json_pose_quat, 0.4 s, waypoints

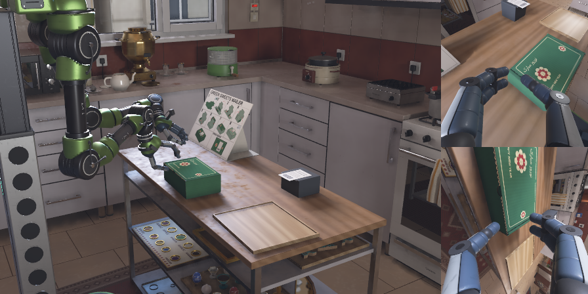R 426 -57 946, 72 0 -69, 69 0 72, 50, tips 0 -34 145, 12 33 146, -12 33 146. L 565 148 952, 49 -64 -59, -80 -60 -1, 20, tips 0 19 146, 12 -18 146, -12 -18 147. Base. Camera -280 -1808 1631, 44 84 -32, 88 -47 0
{"right": {"position": [0.426, -0.057, 0.946], "rotation": [0.277, 0.649, 0.651, 0.279], "gripper": 0.050, "thumb": [0.000, -0.034, 0.145], "index": [0.012, 0.033, 0.146], "middle": [-0.012, 0.033, 0.146]}, "left": {"position": [0.565, 0.148, 0.952], "rotation": [0.198, 0.796, -0.400, 0.410], "gripper": 0.020, "thumb": [0.000, 0.019, 0.146], "index": [0.012, -0.018, 0.146], "middle": [-0.012, -0.018, 0.147]}, "base": [0.000, 0.000, 0.000]}

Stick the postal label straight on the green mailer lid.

{"right": {"position": [0.429, -0.057, 0.945], "rotation": [0.276, 0.649, 0.651, 0.278], "thumb": [0.000, -0.034, 0.146]}, "left": {"position": [0.567, 0.147, 0.951], "rotation": [0.197, 0.795, -0.400, 0.411], "thumb": [0.000, 0.019, 0.145], "index": [0.012, -0.017, 0.146]}, "base": [0.039, 0.000, 0.144]}
